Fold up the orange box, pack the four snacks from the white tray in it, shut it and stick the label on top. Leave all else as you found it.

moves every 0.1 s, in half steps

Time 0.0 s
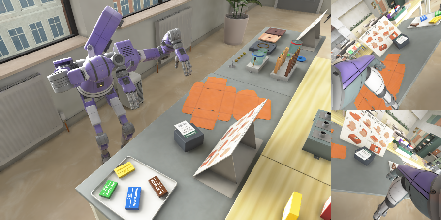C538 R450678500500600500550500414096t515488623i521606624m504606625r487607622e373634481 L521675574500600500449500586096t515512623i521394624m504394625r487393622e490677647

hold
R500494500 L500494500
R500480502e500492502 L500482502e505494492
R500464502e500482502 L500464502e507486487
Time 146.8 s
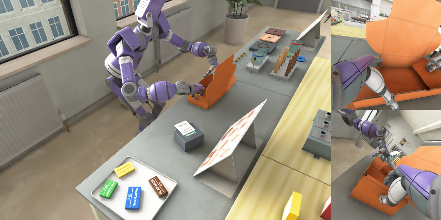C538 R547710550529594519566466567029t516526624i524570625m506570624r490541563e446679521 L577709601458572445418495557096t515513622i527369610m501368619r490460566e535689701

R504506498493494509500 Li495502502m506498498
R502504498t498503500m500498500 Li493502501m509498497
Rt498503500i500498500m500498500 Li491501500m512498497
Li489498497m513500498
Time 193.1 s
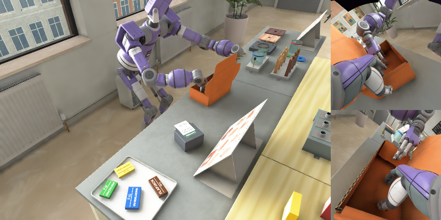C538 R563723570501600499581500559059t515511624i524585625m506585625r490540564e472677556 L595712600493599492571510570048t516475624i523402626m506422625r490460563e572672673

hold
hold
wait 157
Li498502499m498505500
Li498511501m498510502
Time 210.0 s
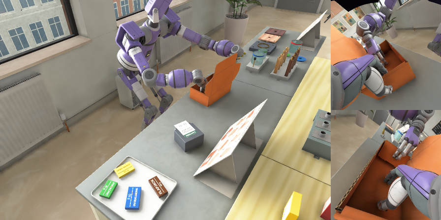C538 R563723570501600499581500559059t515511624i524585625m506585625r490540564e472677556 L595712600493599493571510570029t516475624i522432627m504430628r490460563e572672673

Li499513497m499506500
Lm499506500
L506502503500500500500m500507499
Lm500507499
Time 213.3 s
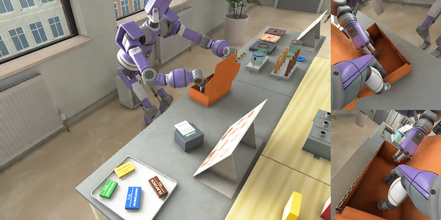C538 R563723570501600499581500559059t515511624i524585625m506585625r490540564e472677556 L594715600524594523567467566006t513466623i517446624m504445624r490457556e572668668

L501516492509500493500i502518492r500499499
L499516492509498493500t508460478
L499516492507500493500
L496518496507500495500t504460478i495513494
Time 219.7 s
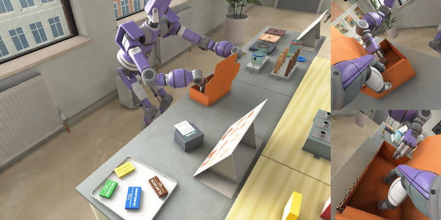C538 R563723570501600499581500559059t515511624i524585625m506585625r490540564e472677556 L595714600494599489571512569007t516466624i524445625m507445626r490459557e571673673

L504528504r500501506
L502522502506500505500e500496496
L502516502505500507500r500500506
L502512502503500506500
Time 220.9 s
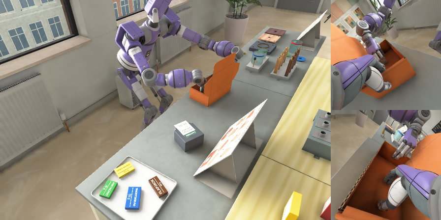C538 R563723570501600499581499559059t515511624i524585625m506585625r490540564e472677556 L595714600493599489571513569007t515466625i524444626m507444626r490459559e572672673

L502528502
L502522504
L502516504506500505500
L502510502r500500505
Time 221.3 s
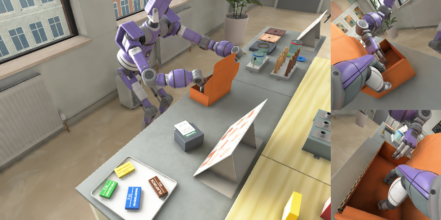C538 R563723570501600499581500559059t515511624i524585625m506585625r490540564e472677556 L595714600493599490571512569008t515466625i524444626m507444626r490459560e572672674

L502506502t500499499
L500506500m499503499
L500506500504500502500
hold
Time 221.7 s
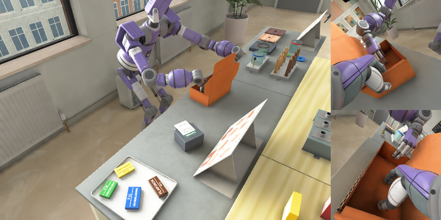C538 R563723570501600499581500559059t515511624i524585625m506585625r490540564e472677556 L595714600492599490571512569008t515466624i524444626m506444626r490459562e572672673

hold
R496508498t500511500i499492500m500491499
R496492500t502527496i499484499m500483497r500500498
R498466500t504542489i498476497m499476495r500500497
R500438500502498500500t504541484i498475494m499477493e503470484
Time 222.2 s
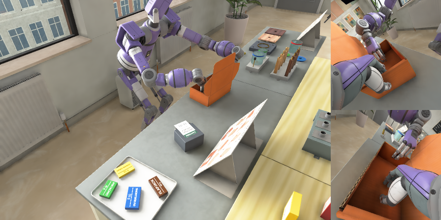C538 R563720570500600500581500559020t517535621i523570624m506569622r490541563e472676555 L595714600492599491571512569007t515467624i524444625m506444626r490459563e572672673

R498424498500496500500t498484504i501505501m500506503r500500503e506460480
R495424493500494500500 L500506502
R491440489500492500500
R493472491
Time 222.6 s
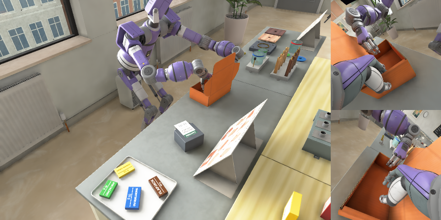C538 R561704569500600500578500562036t515523624i523574625m506574625r490540565e472669551 L595714600492599491571512569008t515467624i524444626m506444626r490459563e572672673

Rt500496500
hold
R500500500 L500500500500500500500
hold
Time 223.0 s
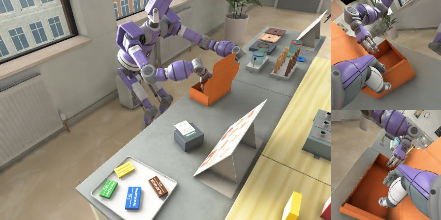C538 R561704568500600500578500563041t515519624i524575625m506575625r490541566e472668551 L595714600492599491571512569008t515467624i524444625m506444626r490459563e572672673

Li500502500
hold
hold
R493484491500496500500 L500504502
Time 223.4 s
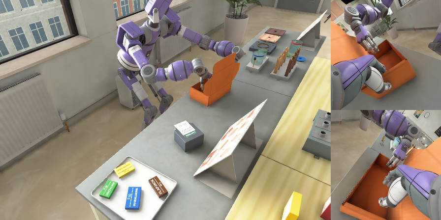C538 R561703568500600500577500563041t515519624i524575625m506575625r490541566e472668551 L595714600492599491571513569007t515467624i524445626m506445626r490459564e572672673

R482470478500492500500 L498508504502500500500
R467474461500490500500
R456488452500488500500
R460496454500490500500 L500508502502500502500
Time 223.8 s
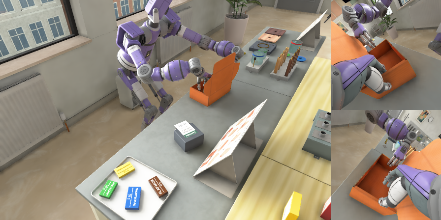C538 R553698560501600500572500569041t515519624i524575625m506575625r490541566e468666548 L595714600492599491571512570007t515467624i524445626m506445626r490459563e572672674

R473500467
R485500483500498502500
hold
hold
hold
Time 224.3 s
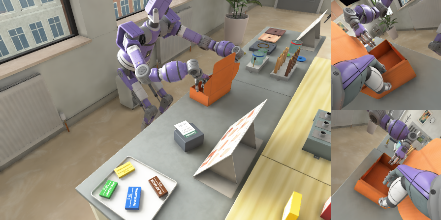C538 R551698557500600500571500570041t515519624i524575625m506575625r490541566e465665547 L595714600491599491571513569007t515467624i524445626m506445626r490459563e572672673

hold
R500508500t500503500i500498500m500497500
R500518500t500506500i500496500m500495500
R500530500i500496500m500495500
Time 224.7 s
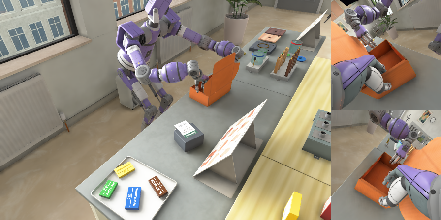C538 R550701557500600500571500570035t515522624i524572625m506572625r490541566e465666547 L595714600491599491571513569007t515467624i524445626m506445626r490459563e572672673

R502540500t500505500i500496500m500495500
R500542500t500504500i500496500m500495500
R500538500t500504500i500496500m500495500
R500530500t500504500i500496500m500495500
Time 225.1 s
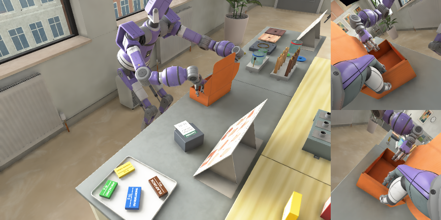C538 R550709557500600500571500570024t515527624i524567625m506566625r490541566e464670549 L595714600491599491571513569007t515467624i524445626m506445626r490459563e572672673

R502518500t500504500i500496500m500495500
R500510498t500504500i500496500m500495500
Rt500504500i500496500m500495500
R500500500t500504500i500496500m500495500
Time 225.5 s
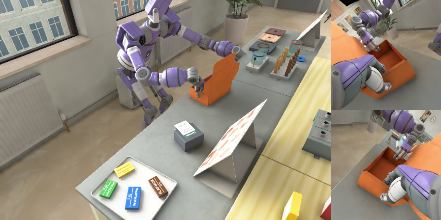C538 R550711556500600500571500570014t515532624i524563625m506560626r490541566e464671549 L595714600491599491571513569007t515467624i524445626m506445626r490459563e572672673

Rt500504500i500496500m500495500
Rt500504500i500495500m500500499
Rt500505500i500495500m500501499
Rt500505500i500495500
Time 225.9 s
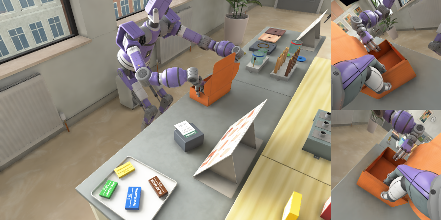C538 R551711557500600500571500570008t515536625i524559626m506560625r490541566e464671549 L595714600491599491571513569007t515467624i524445626m506445626r490459563e572672673

Rt500501500i500499500m500499500
Rt500505498i499497498m500497499r500500499
Rt501509496i498495497m500495498r500500497
Rt501511496i498493498m500494498
Ri499494498r500500497
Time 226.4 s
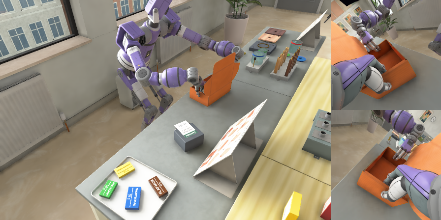C538 R550711557500600499571500570006t515538624i523558625m506558625r490541564e464671549 L595714600491599491571513569007t515467624i524445626m506445626r490459563e572672673

Rr500500497
R502502500t501509497
R502504500498500502500m499496498r500500497
R502506500495500506500
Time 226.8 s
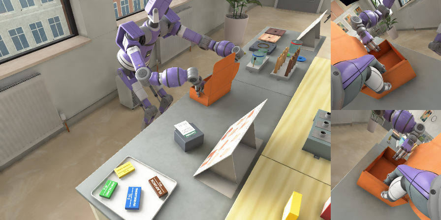C538 R551711557499600498571502570005t515537624i524558625m506558625r490541560e464671549 L595714600491599491571513569007t515467624i524445626m506445626r490459563e572672673

R504512502491500509500r500501497
R504516502489500513500m500497499
R504520502489498513500i499496499r500501498
R502518500495500506500r500501498
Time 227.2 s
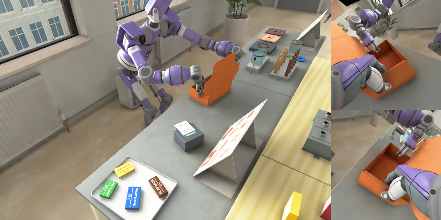C538 R551713557492599491570512570006t516537624i523557625m506557624r490542557e468669550 L595714600491599491571513569007t515467624i524445626m506445626r490459563e572672673

R500514500502500496500e492502497
R496508498511500489500
R496504496518500483500
R496502496522500480500
